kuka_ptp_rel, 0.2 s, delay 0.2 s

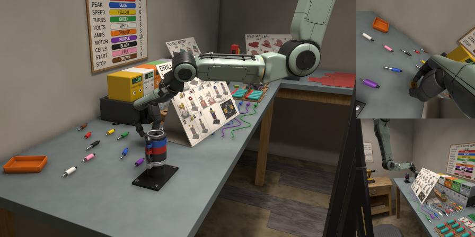R joints -21 3 89 -23 -62 40, 579 130 54, 0 0 -100, 97 -25 0, 8, tips 19 37 149, 21 77 150, 8 52 81, -13 49 72. Torso joints 819. Base. Camera 226 1009 443, 26 -91 -34, -96 -28 1

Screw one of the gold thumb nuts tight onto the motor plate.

PTP_REL {A1 -1.19, A2 -1.14, A3 4.66, A4 3.83, A5 -1.95, A6 -7.47}
GRIP(0.0)
